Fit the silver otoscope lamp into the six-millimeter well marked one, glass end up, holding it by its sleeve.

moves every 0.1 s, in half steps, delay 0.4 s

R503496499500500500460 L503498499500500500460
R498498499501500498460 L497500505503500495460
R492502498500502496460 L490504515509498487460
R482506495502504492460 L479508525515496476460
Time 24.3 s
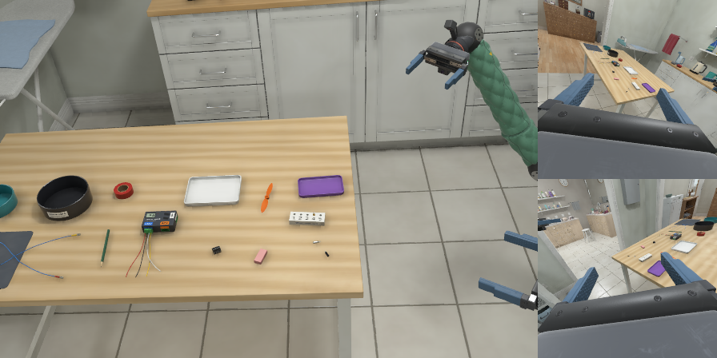C540 R585719605433513427426493567110e689813616 L579708431420507560559490580110e694738300

R476508494503504490460 L472514535523494467460
R472508494502504488463 L465516540526492462465
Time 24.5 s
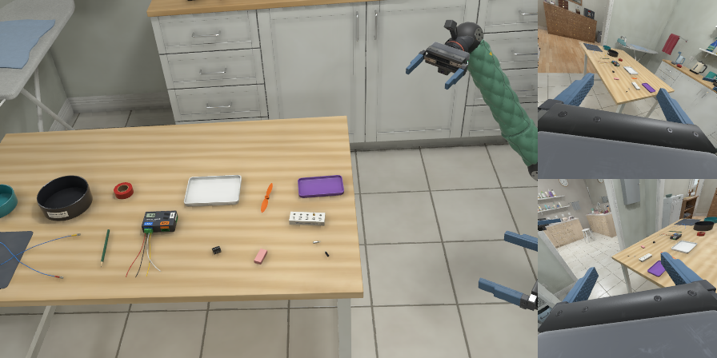C540 R585719605433513427426494567093e689813616 L579708431420508560559489580093e693738300

R469510494503504486500 L463518543527492458500
R468508492503504486500 L464516544527490458500
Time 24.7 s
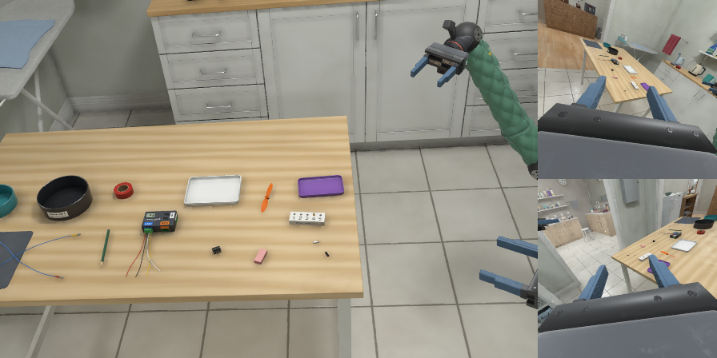C540 R583720604433515428427495568053e689812617 L577709434420511559557481580053e689740303

R469508490503506486500 L464518544527488458500
R471508491502506488500e482484513 L464518544526486457500
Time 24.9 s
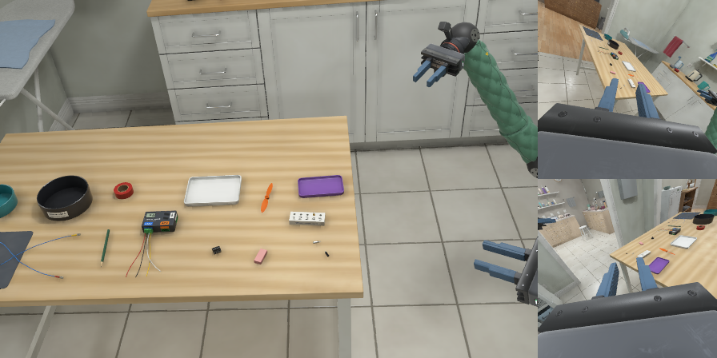C540 R580721604432519429427498569016e689811619 L573711438421517558551466579018e682743307

R470508493503506486500e478482511 L463520543526484457500
R468510492503506486500 L463520543526482460500
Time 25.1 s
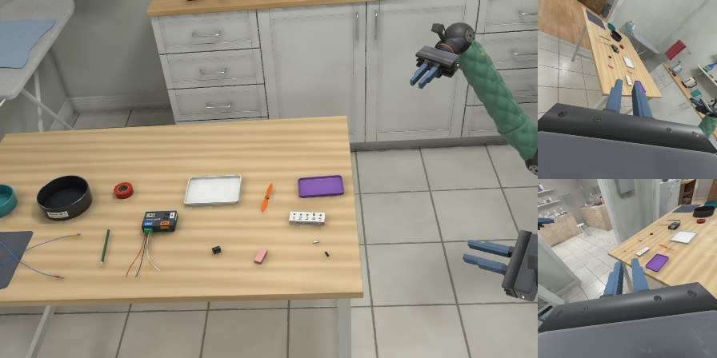C540 R576722603433523430428501569016e688808622 L568713443422523558542450576018e674745312

R469508490505506487500 L463520543526480460500
R469508490505504487500 L464520544525478459500
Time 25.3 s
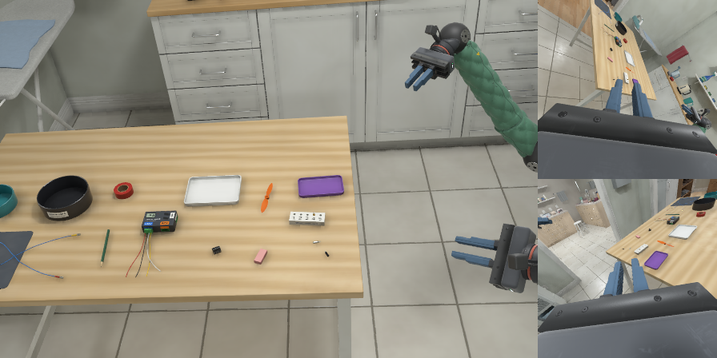C540 R572724602432527431430504571016e686807623 L564715448423530557529438573018e667748318

R471508491503504486500 L464518542524478461500
R470508493503506486500 L464520542524476461500
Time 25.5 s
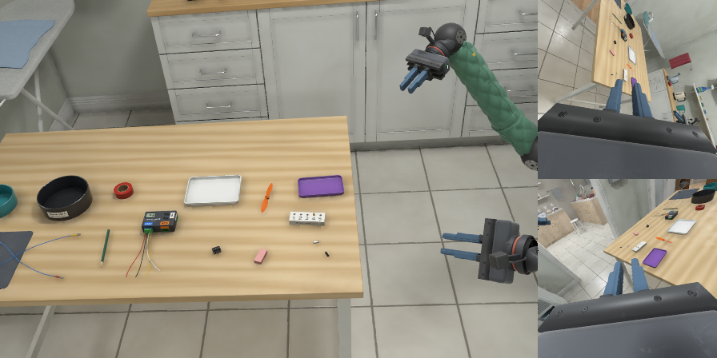C540 R569725602433531433431507572016e684805625 L560718453425536555515428568018e660751324

R471508491502506488500 L464520542524476461500e444526579
R469506490502506488500 L463520543524474461500
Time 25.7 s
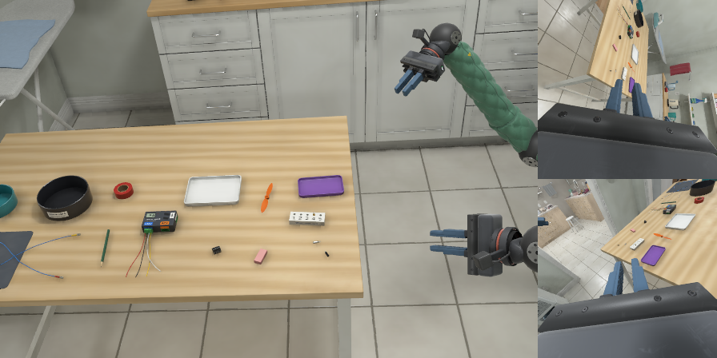C540 R565726601433536435433509574016e683802627 L556720457427542553499421561018e653753331

R469508490503504486500 L463522543523472462500
R468508492503504486500e469476506 L464522542520470463500
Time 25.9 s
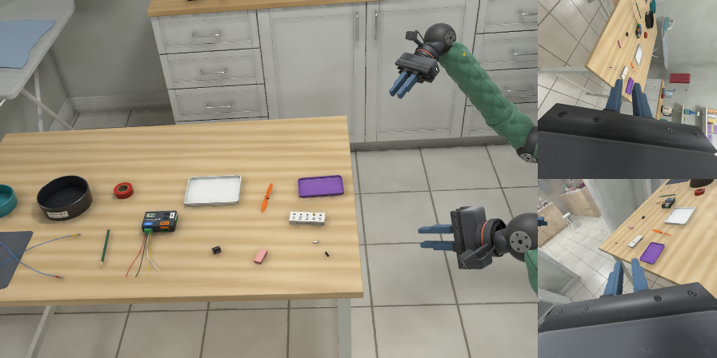C540 R562728600434540436435512575016e681800629 L552723462429548551482417554018e648755338

R468508492503506486500e469480503 L465522543519468465500
R469508490503506486500e469478503 L466522541519468465500
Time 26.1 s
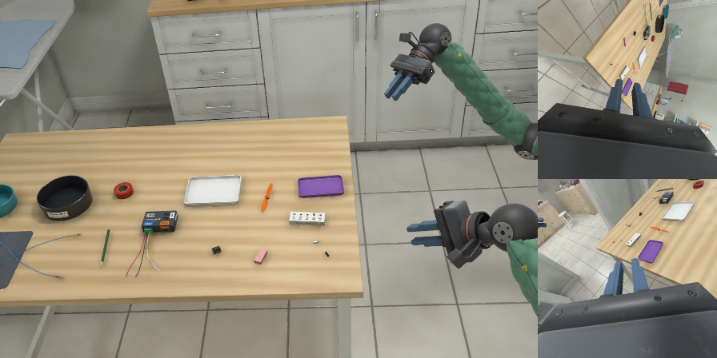C540 R558729599435543438437515576016e679798630 L548725467432554549465417544018e642757346

R469508490505506487500 L464522542519466465500
R470508493504504489500 L464520542518466467500
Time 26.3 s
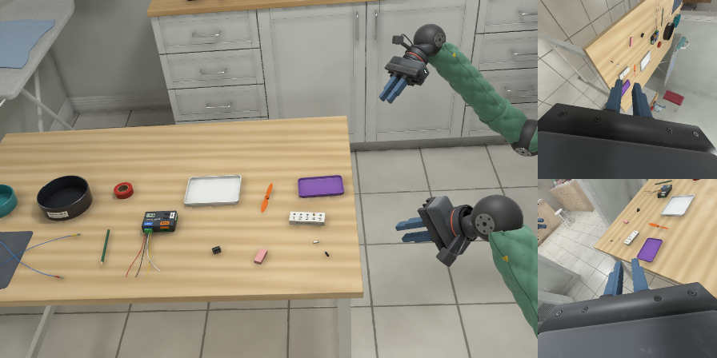C540 R554730599437548439439517577016e676795631 L544728472435560546450420533018e637758354

R470508493502504488500 L465522543518464467500
R470508493503506486500 L466524541517462468500
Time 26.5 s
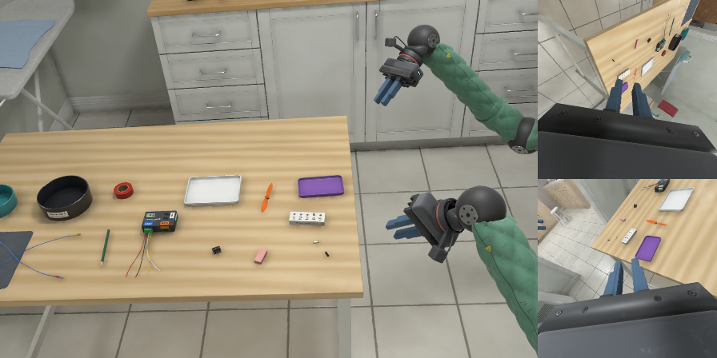C540 R551732598438552441442520579016e673793632 L540731476438565543437426521018e633759362

R469508490503506486500 L464524542515460467500
R469508490503506486500e461480492 L465524540515462469500
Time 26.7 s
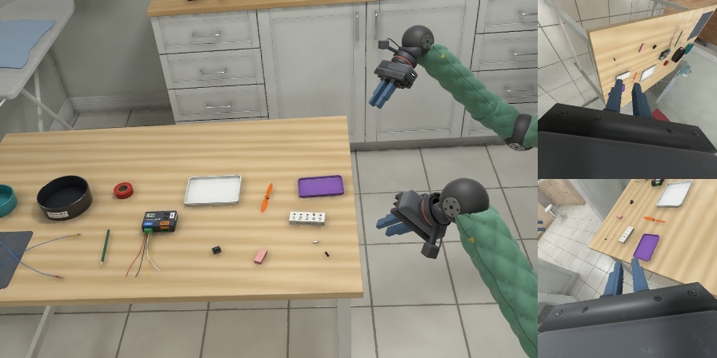C540 R547733597439555443444521580016e671790633 L536733481441570540426433508018e629760370

R469508490503504486500 L465524540514460471500
R469506490503504486500 L465528540513460473500
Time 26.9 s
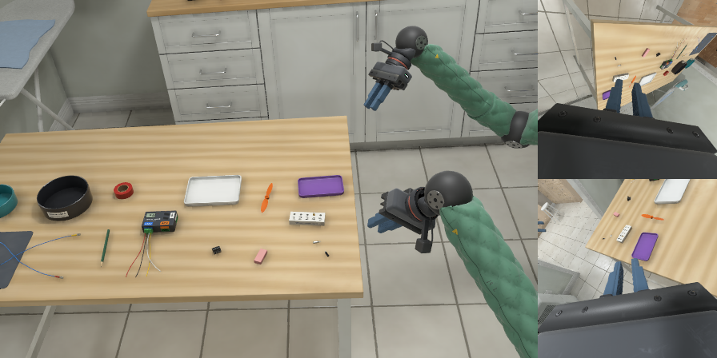C540 R544735597441559444446524581016e668787634 L532736485445575537418443494018e626760378

R469506490504506489500 L465526543511458472500
R469508490504506489500 L466528541510456473500
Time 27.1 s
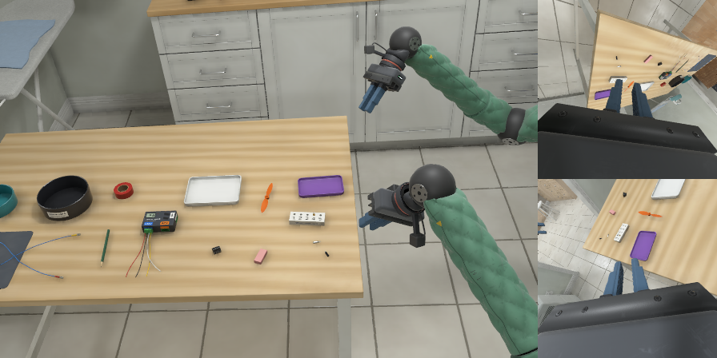C540 R540736596444562446449526582016e665785634 L528739490449579534414454479018e623760387

R470508493503504486500 L469528540509456475500
R470508493503504486500 L468530537509456475500
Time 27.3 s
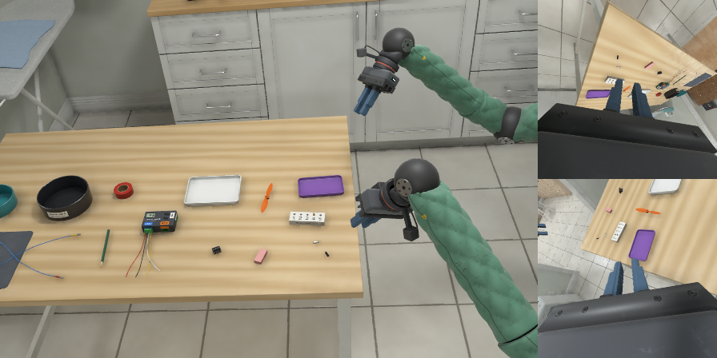C540 R537737595446566447452527583016e661783633 L524742494453583530414464465018e620760395

R469508490503506486500e460484478 L468530537506456476500
R469508490503506486500e457484474 L467532539506454476500
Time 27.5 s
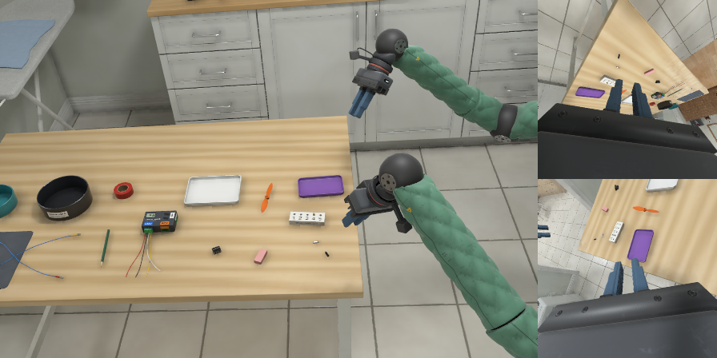C540 R533739594448569449455528585016e658780633 L520746499457587526417474450018e618759404

R469506490502506488500 L468532537505454478500
R469508490504504489500 L469534536503452479500
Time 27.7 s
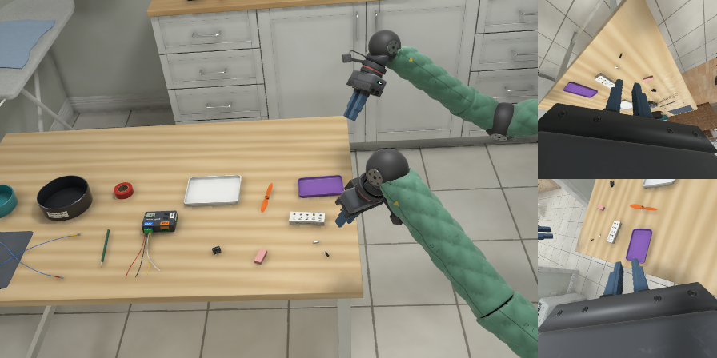C540 R529740594451572451458530585016e655778632 L516749503462590523424484437018e617758412

R468508492505506487500 L471536537502452480500
R468508492503506486500 L472538535501452482500
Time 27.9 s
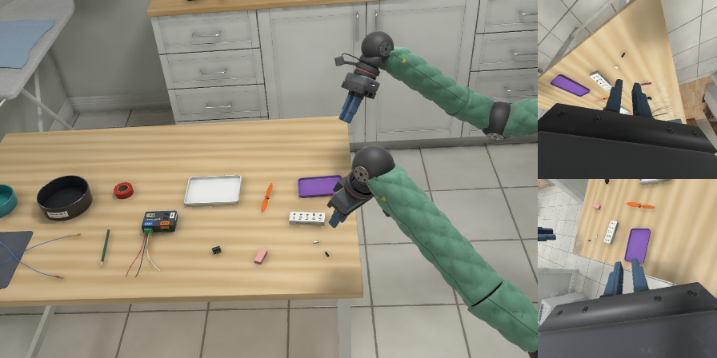C540 R526741593454575452461531587016e650776630 L513753508467593518435492425018e616756420

R469508490503504486500 L472542530500452484500
R469508490503504486500 L475542530500452484500
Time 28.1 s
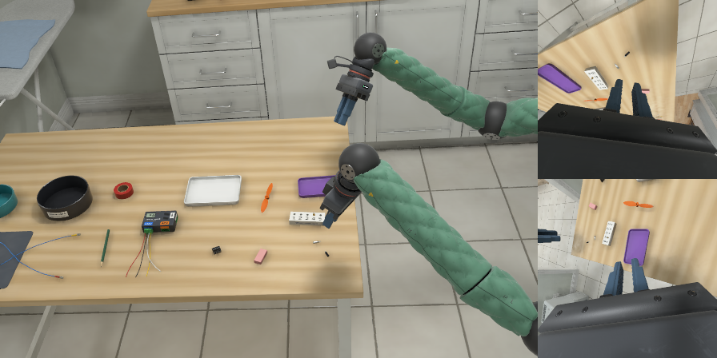C540 R522743592457578454464532588016e647774629 L509757511472595514448497415018e615753428

R471506491504506489500 L477542526497452485500
R474506493503506490500 L484540521496458486500
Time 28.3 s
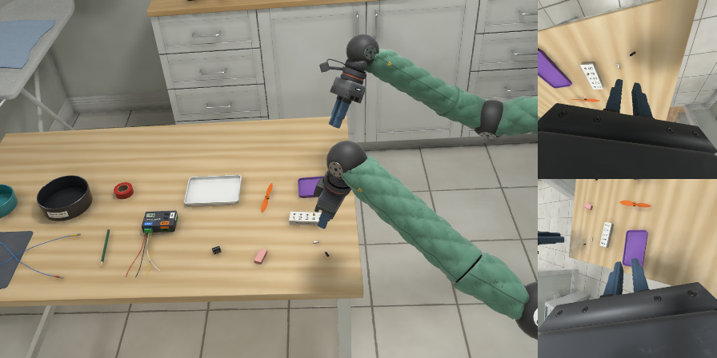C540 R519744592460580456468533589016e643771627 L506761515477597510463501407018e614750437

R479504493503504490500e464486469 L490534515496464491500
R483500493502502492500 L495536509498474495500
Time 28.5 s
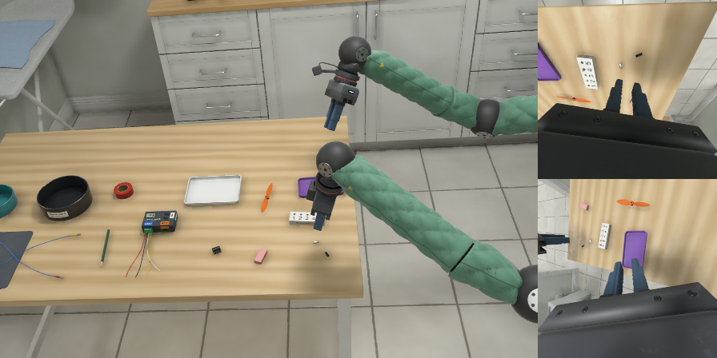C540 R515745591464583457470534589016e640769625 L503766519482598506480502402018e614745445

R488500493501502494500 L497536505499486497500
R491500495 L502534501
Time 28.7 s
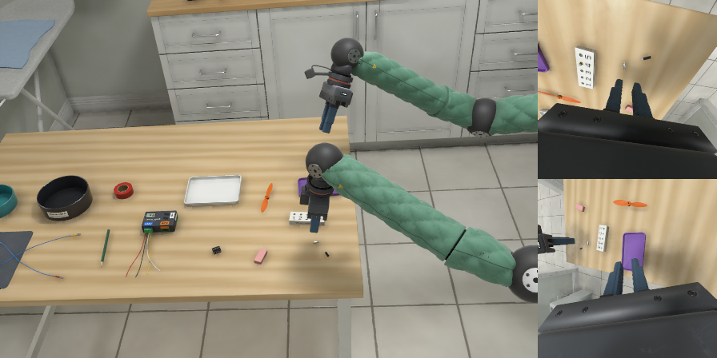C540 R512747590467585458474534590016e637767623 L500771521487599502496501400018e614740453

R496498495501502498500 L504520502
R499496497 L505510496
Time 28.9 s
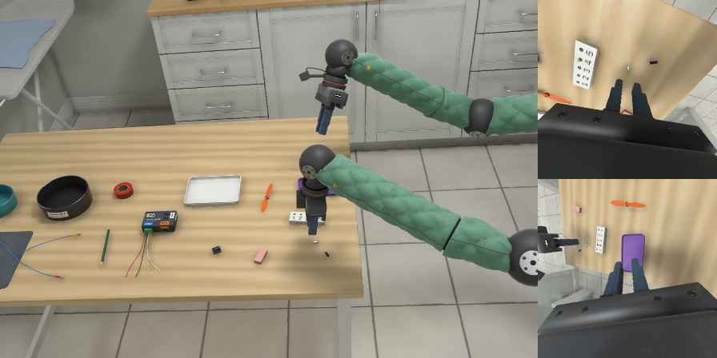C540 R510747590469586459476534591016e634766621 L499775523489599500506500400018e614736458

L506500497
R503496499
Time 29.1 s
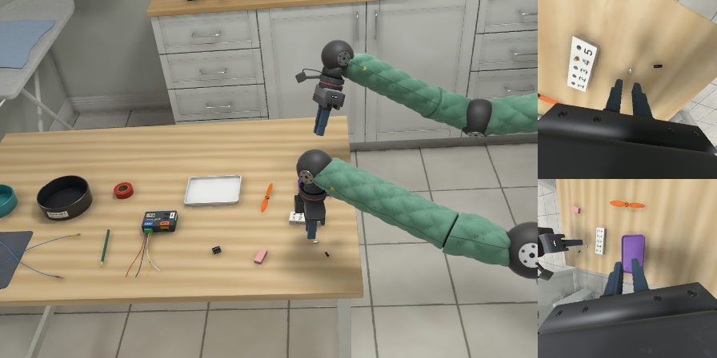C540 R509748589470587460477535591016e633765620 L499779523490600499509500400018e615735461

hold
hold
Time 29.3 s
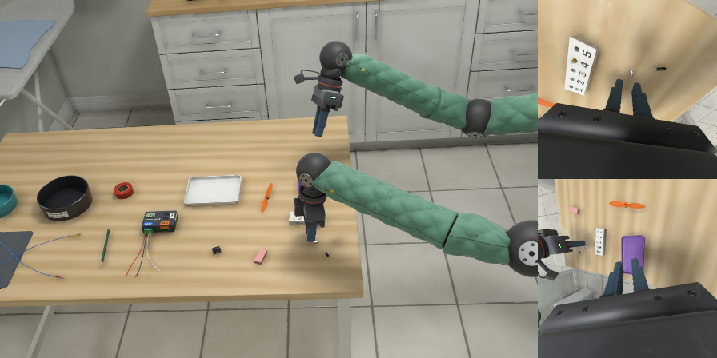C540 R508748589471587460477534591016e632765620 L498781523490600499509500400018e615736461

hold
hold
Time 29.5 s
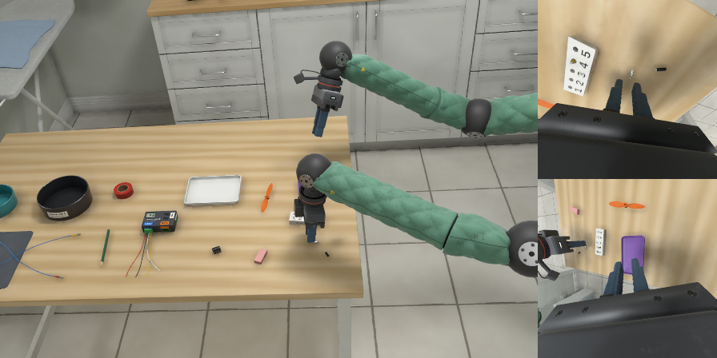C540 R508748589470587460477534591016e632765620 L498781523490599499509500400018e615736461

R504492497
R505490496
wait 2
R503496499 L508496498
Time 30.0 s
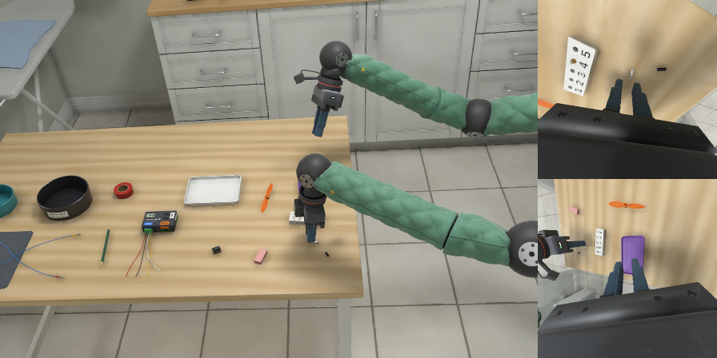C540 R508748589470587460477534591016e632765620 L498781523490599499509500400018e615736461

hold
hold
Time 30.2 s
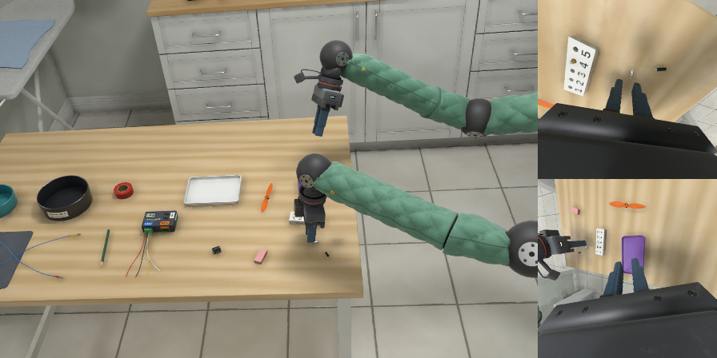C540 R508747589470587460477534591016e632765620 L498781523490599499509500400018e615736461

hold
hold
L509496496500498500500
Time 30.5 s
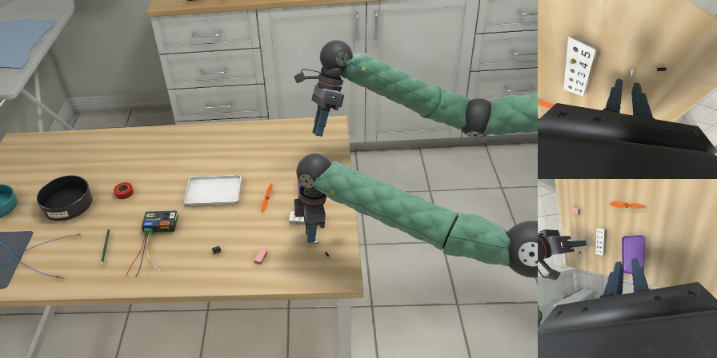C540 R508747589470587460477534591016e632765620 L499781523490599499509500400018e615736461

L509500496
L510504494501496503500
L513506493501494503500
L511506492500494500500
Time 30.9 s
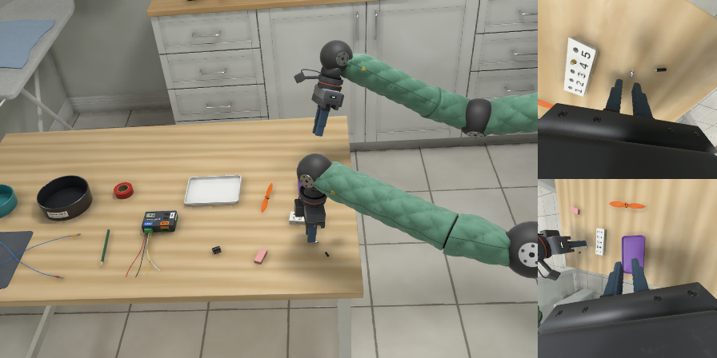C540 R508747589470587460477534591016e632765620 L499781523490599499509500400018e615737461

L508504498
L505504498
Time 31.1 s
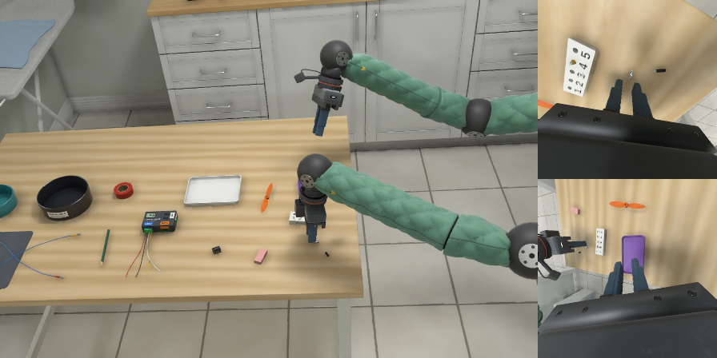C540 R508747589470587460477534591016e632765620 L499782523490599499510500400018e615738460

L505504498
L506502497
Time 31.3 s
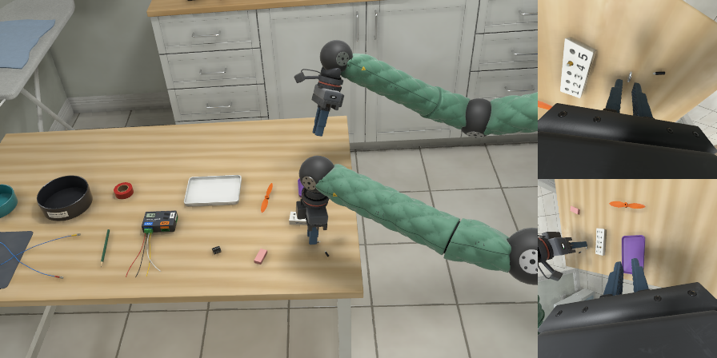C540 R508747589470587460477534591016e632765620 L500783523489599499512500401018e616741459

L506500497
L506500497
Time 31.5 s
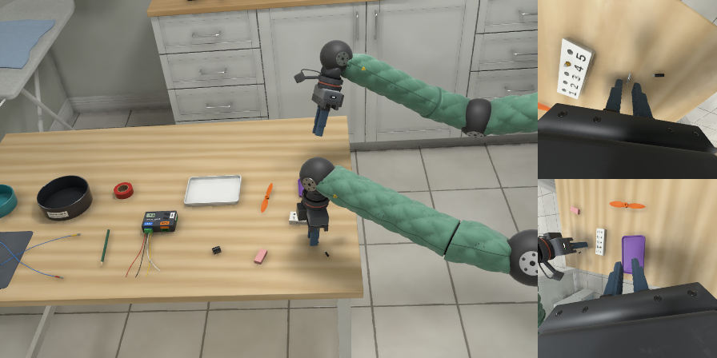C540 R508747589470587460477534591016e632765620 L500784523489599498513500401018e616740459

L505500498
L505502498
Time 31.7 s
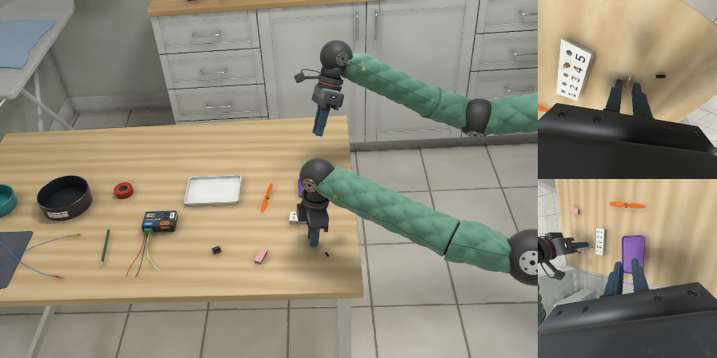C540 R508747589470587460477534591016e632765620 L500785523489599498513500401018e616741459

L505502498
L507492495
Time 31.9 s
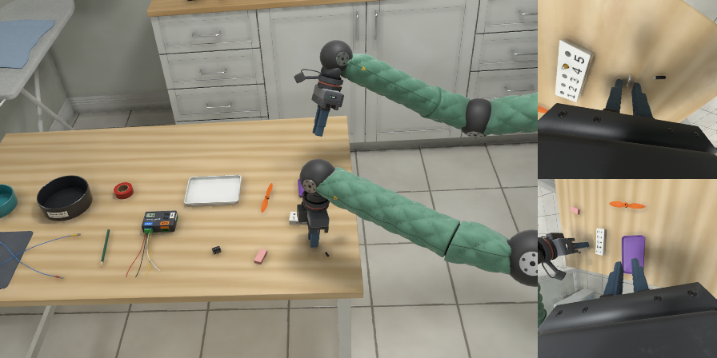C540 R508747589470587460477534591016e632765620 L500785522489599498513500401018e616741459

L506492497
hold
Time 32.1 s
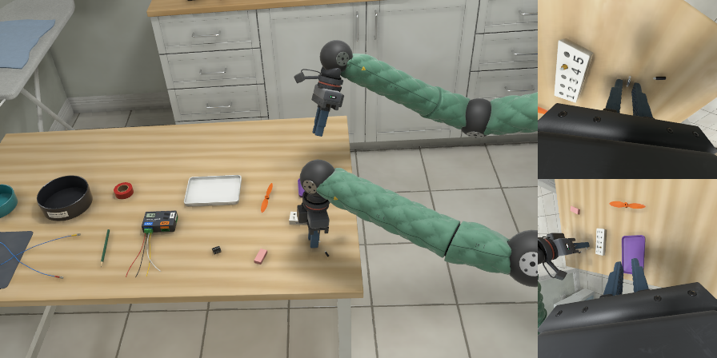C540 R508747589470587460477534591016e632765620 L500786523489599498513500401018e616741459

hold
hold
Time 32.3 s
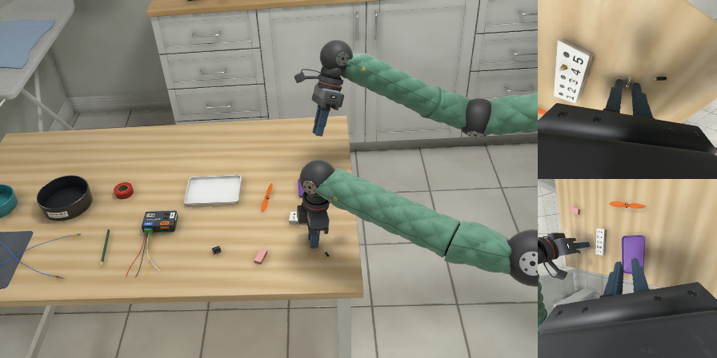C540 R509747589470587460477534591016e632765620 L500786523489599498513500401018e616741459

hold
L504494497
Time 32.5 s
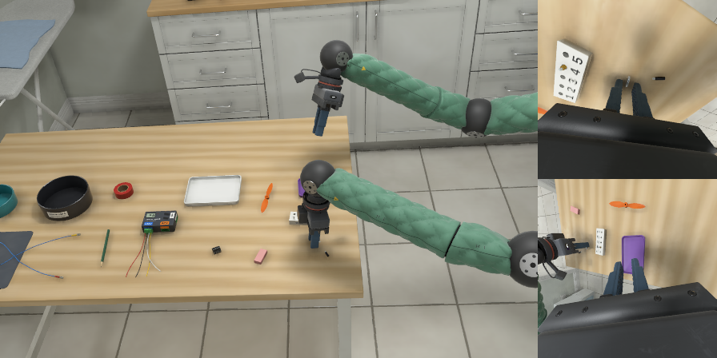C540 R508747589470587460477534591016e632765620 L500786522489599498513500401018e616741459

hold
hold
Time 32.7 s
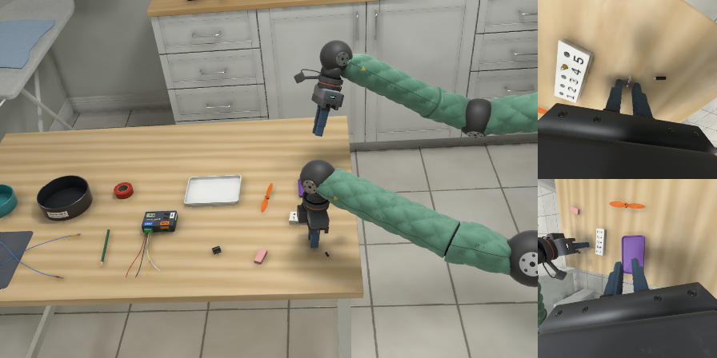C540 R508747589470587460477534591016e632765620 L500786523489599498513500401018e616741459

hold
hold
L504496497500500500488
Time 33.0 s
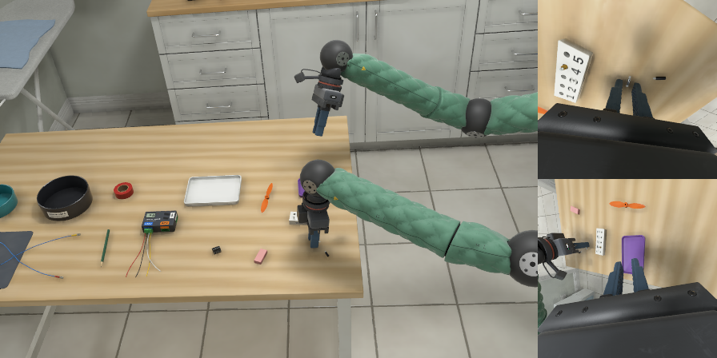C540 R508747589470587460477534591016e632765620 L500786522489599498513500401018e616741459

hold
hold
hold
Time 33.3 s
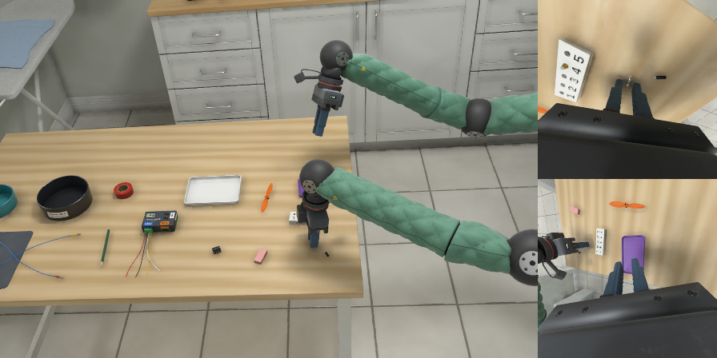C540 R508747589470587460477534591016e632765620 L500786522489599498513500401018e616741459

hold
hold
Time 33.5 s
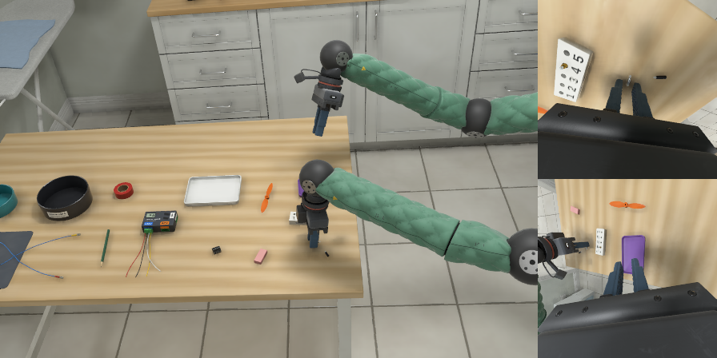C540 R508747589470587460477534591016e632765620 L499786523490599498513499401017e616740460

hold
hold
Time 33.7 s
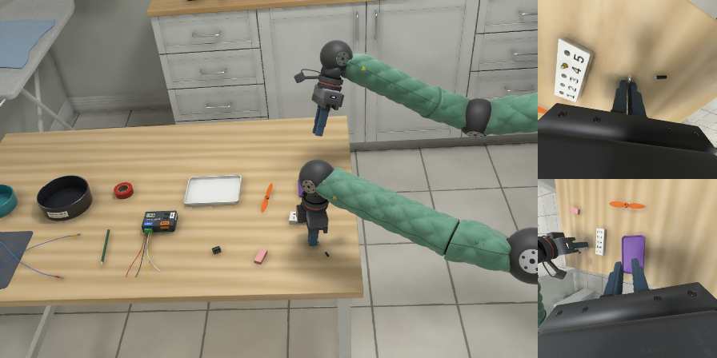C540 R508747589470587460477534591016e632765620 L499786523490599498513500401005e616740460

R503498490 L508490498505496498500
R501500482 L508482498512492495500
R499500472 L506478497518486492500
R497500469 L505476498524482490500
R497504464 L505476498526478489500
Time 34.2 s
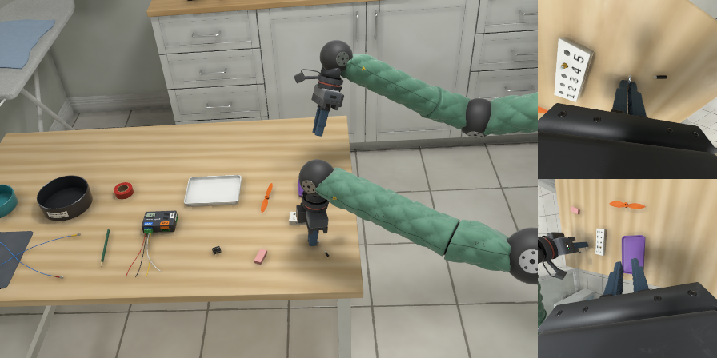C540 R508747589470587460477534591016e632765620 L500785523490599499514501401005e616740459

R497504464 L506476501527478488500
R498504462 L504476500529478488500
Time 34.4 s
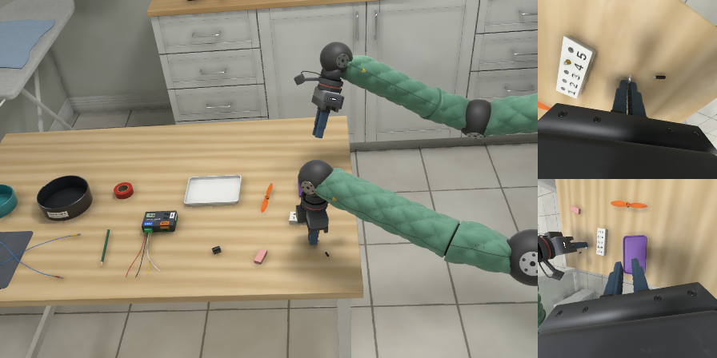C540 R508748586470587460477534591016e632765619 L500783522493600505519506402005e615740458

R496504461 L504474500529478488500
R496506461e483510468 L504476500527476488500
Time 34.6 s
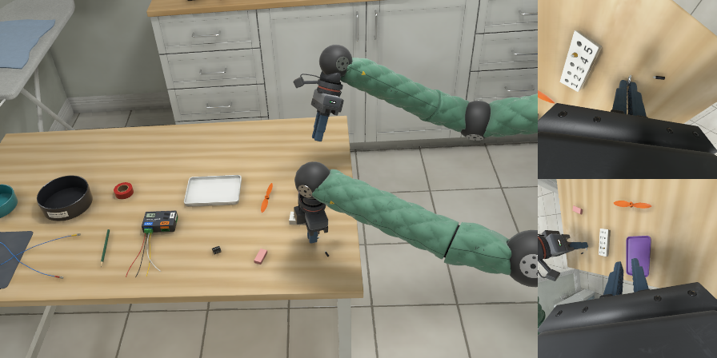C540 R507749583470587460478534591016e631766618 L500781523496599513526514405005e615740457

R496506461 L504472505527476488500
R498506462 L503476506529476488500
